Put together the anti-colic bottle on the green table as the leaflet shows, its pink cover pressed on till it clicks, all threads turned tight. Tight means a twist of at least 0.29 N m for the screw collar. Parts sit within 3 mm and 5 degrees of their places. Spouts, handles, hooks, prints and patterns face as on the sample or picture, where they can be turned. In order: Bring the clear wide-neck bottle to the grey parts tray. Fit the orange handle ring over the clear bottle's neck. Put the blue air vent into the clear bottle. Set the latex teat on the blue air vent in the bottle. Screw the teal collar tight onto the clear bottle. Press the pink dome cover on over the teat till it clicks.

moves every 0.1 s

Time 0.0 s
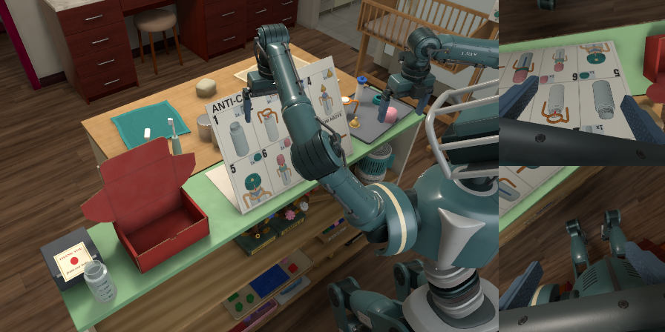C544 R606661470501600499596500530110e680621472 L514651458500600501405500470110e535627393

hold
B500501502
B500504506
B500508511
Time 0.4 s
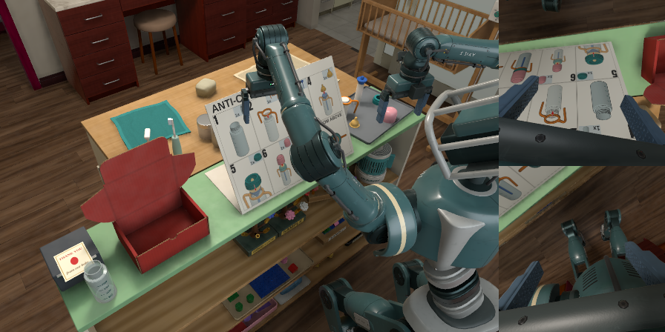C544 R604661469501600499595500531110e678621472 L512651456500600501405500469110e534627392

B500513517
B500517522
B501520527
B501523532
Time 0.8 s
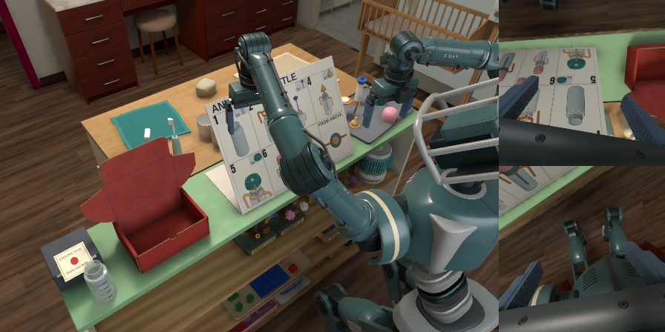C544 R592661464501600499593500538110e667621472 L501651445500600501407500462110e529627383

B500527537
B500530540
B500532542
B500533545
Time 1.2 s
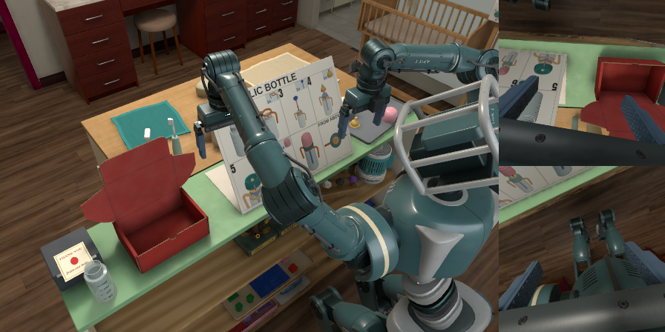C544 R572661453501600499587500549110e647621471 L485651422500600501413500451110e520627366

B499535548
B499536549
B500537550
B500537550
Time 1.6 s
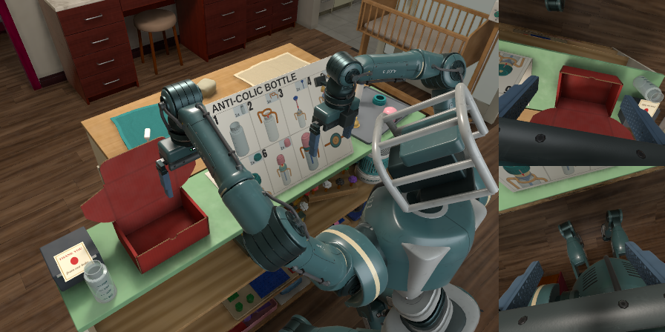C544 R550661437501600500578500562110e622621466 L469651393500600501422500438110e512627343

B499537551
B499535548
B500534546
B500532544
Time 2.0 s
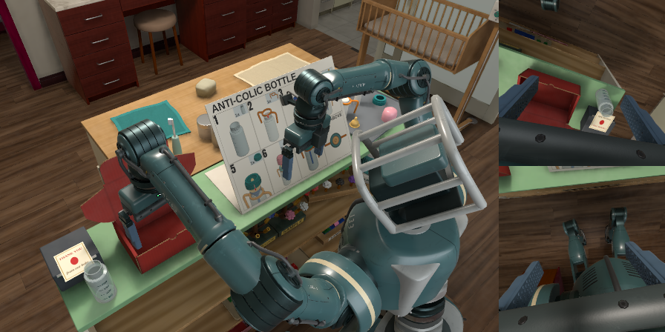C544 R532661418501600500568500573110e598621457 L458651362499600501432500427110e508627319

B500531543
B500528539
B500525534
B500522529
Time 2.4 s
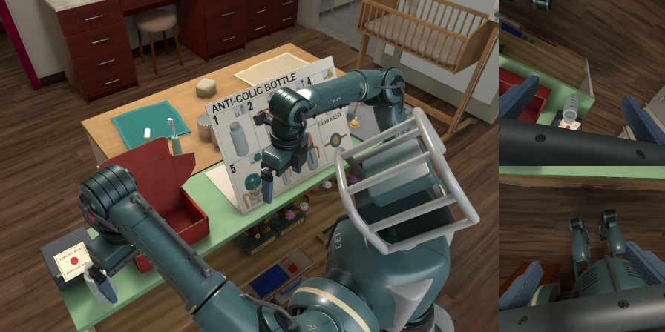C544 R521661403501600500560499580110e579621448 L453651340499600501440500420110e508627299

B500519525
B500515520
B501511515
B501507510
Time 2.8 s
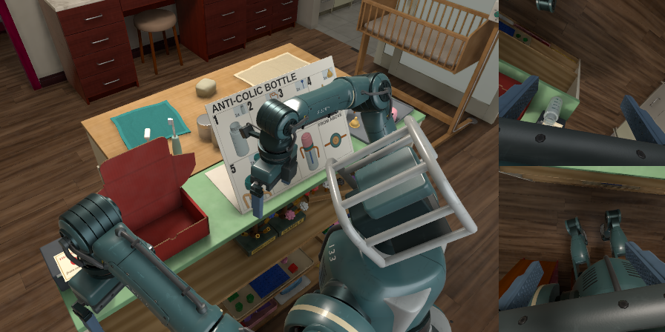C544 R515661393501600500555499584110e570621441 L451651325499600501445500416110e508627289

hold
hold
hold
hold
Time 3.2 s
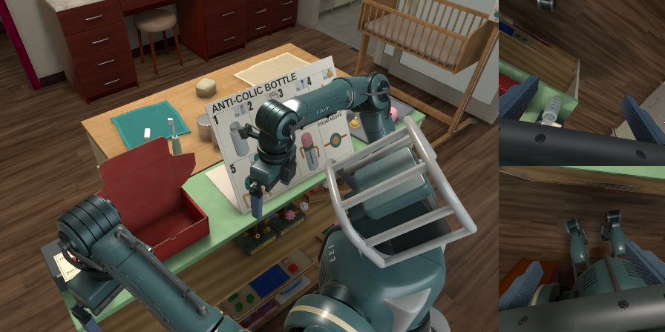C544 R514661392501600500554500584110e569621441 L451651324499600500446500416110e509627288

hold
hold
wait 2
L498503498499502501500
L494508494499505502500
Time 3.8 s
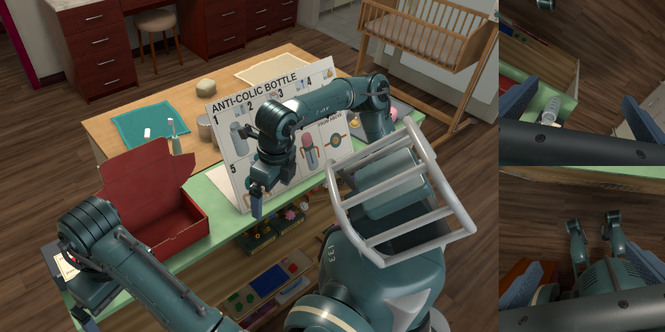C544 R514661392501600500554500584110e569621441 L451652324499600500445499417110e509627288

L489513489498508503500
L486519485496511504500
L483524482494515504500e497510488
L480529480493520505500e497512486
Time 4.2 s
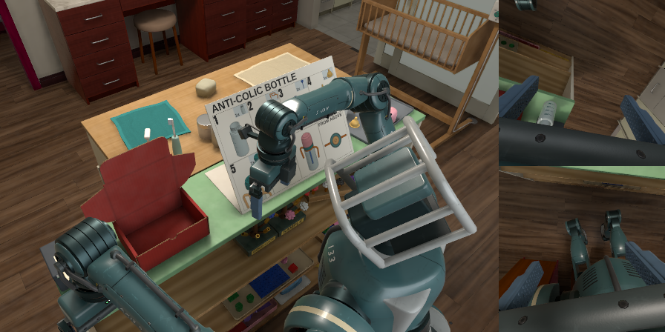C544 R514661392501600500554500584110e569621441 L445660318493600495432491428110e507631283

L477534480492524506500e495516482
L475538480490529507500e494520480
L475540482488533507500e494523480
L475541486487537507500e493526480
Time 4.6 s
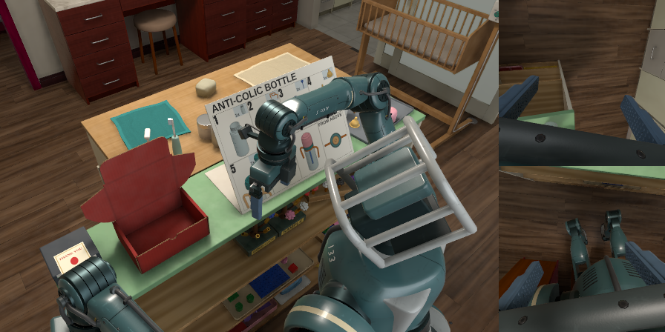C544 R514661392501600500554500584110e569621441 L435674310481597487412477459110e504640274

L476541493486541507500
L477541501484544508500
L480539510483546509500
L483536519482548510500e492534485
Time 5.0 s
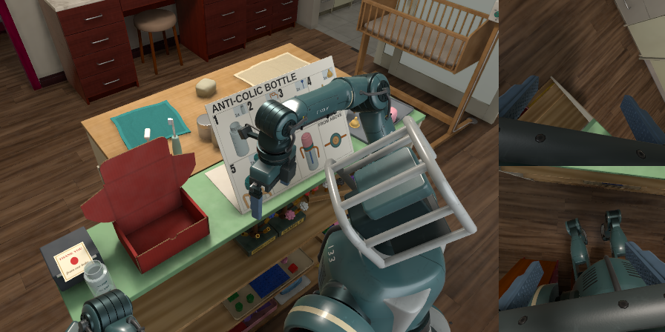C544 R514661392501600500554500584110e569621441 L424695310456589485414464536110e501653266

L485532528483549512500e491536487
L486526537484548515500e491537489
L488519544485546518500e490539492
L492511549487543520500e490539495
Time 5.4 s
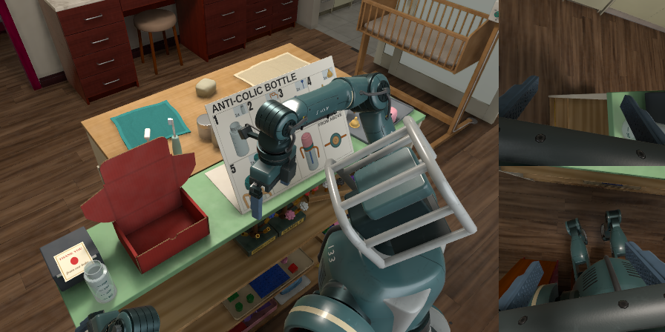C544 R514661392501600500554500584110e569621441 L418706323435576501462466586110e497669262

L498504550489539521500e491537498
L504499550490535522500e493535498
L508496547492530522500e493531501
L510493542494525519500e495526503
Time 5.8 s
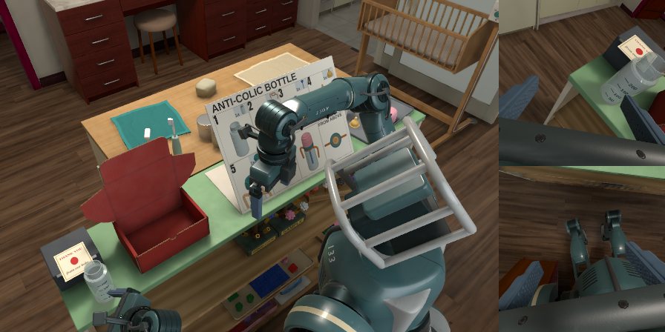C544 R514661392501600500554500584110e569621441 L419707348422552535531484594110e493685261

L512492535495520517500
L511493526496515513500
L508495518498510509500
L504497509499505505500
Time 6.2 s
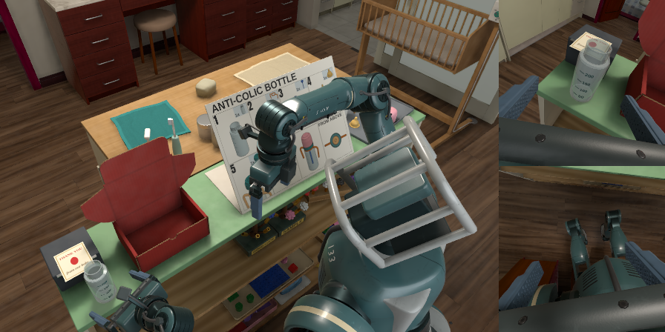C544 R514661392501600500554500584110e569621441 L423703360423538551554499584110e491692262

hold
L500500501
hold
hold
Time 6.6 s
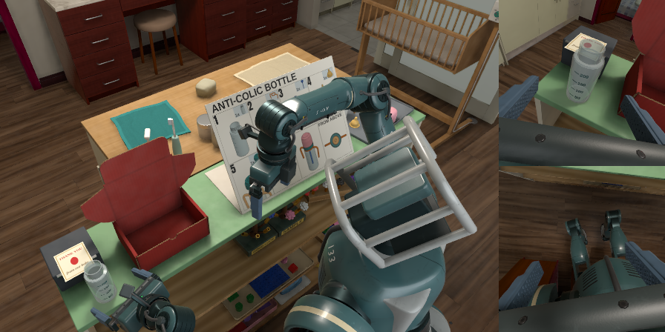C544 R514661392501600500554500584110e569621441 L424703361423538551556500583110e491694263

L495508502500501500500
L489517506
L485524510501502500500
L483527513501503500500
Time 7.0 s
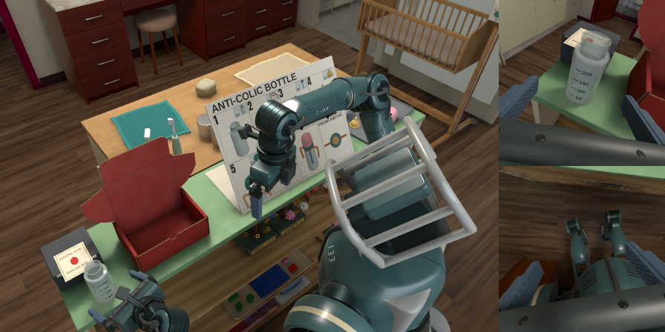C544 R514661392501600500554500584110e569621441 L419710364424537553557500582110e489703266

L482527514500504500500
L481524514500505500460
L481519515500504500460
L482514515500502500464
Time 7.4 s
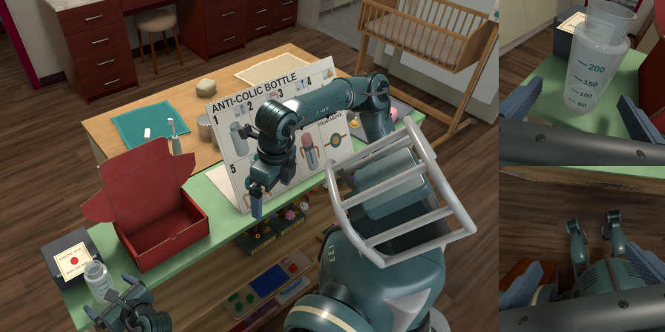C544 R514661392501600500554500584110e569621441 L411720371428538558563500578095e486714273

L485508512
L490504507
L495501503
L499500501
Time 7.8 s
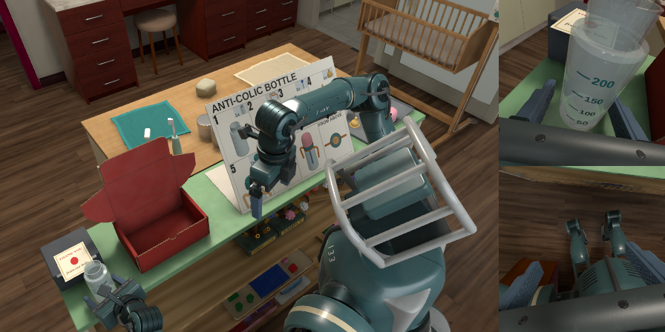C544 R514661392501600500554500584110e569621441 L406723375428538559563500578068e483718278

hold
L500500500501500500460
L500500500501500500460
L500500500500500500460
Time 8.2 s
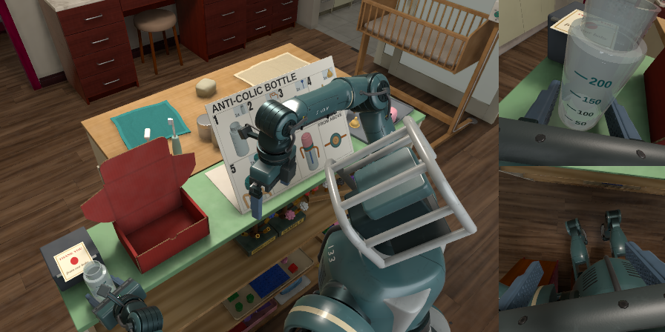C544 R514661392501600500554500584110e569621441 L406723375428537559563499578053e483718278

L500500500499500500460
L500500500500500500490
L500500500500500500490
L500500500500500500490
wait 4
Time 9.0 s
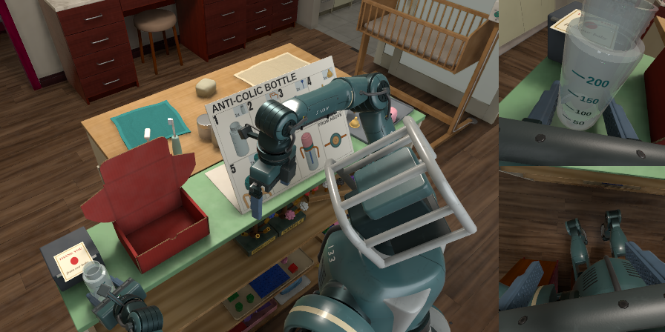C544 R514661392501600500554500584110e569621441 L406723375428537559563500578052e483718278

L501490499
L504479499500501500500
L510465502500502500500
L516457505500503500500
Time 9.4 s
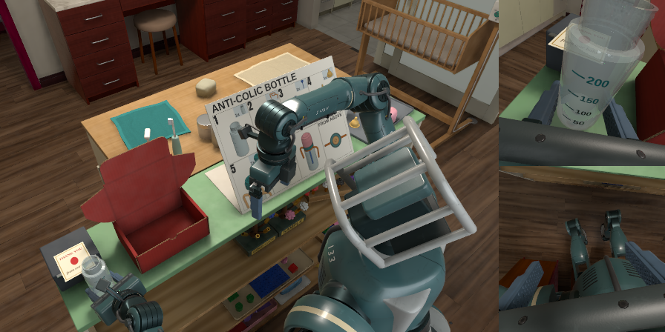C544 R514661392501600500554500584110e569621441 L408714375429537560564500577052e482714278

L524455510500503500500
L530458515500504500500
L535464519500504500500
L538471522500504500500e487502521
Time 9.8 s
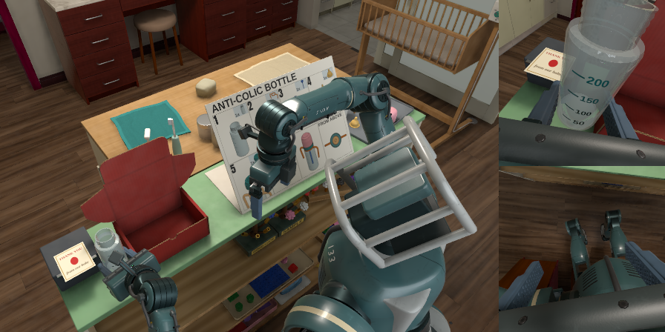C544 R514661392501600500554499584110e569621441 L421695381432537563568500573052e477710281

L540478524500504500500
L541484525500503500500
L533491521500502500500
L523497515
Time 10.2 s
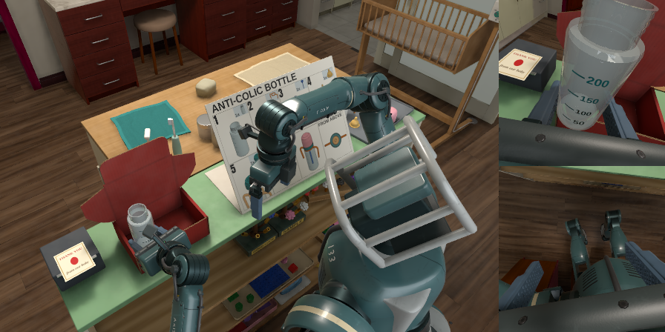C544 R514661392501600500554500584110e569621441 L438688391435537566571500570052e471711293

L512500507
hold
L500500501
hold
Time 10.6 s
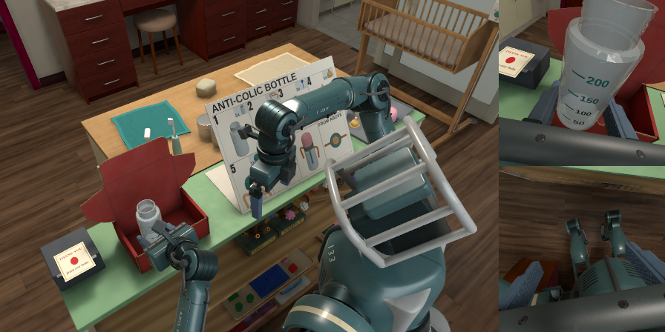C544 R514661392501600500554499584110e569621441 L441688393435537566572500570052e470711295

hold
B500498500
B499496500
B498494500
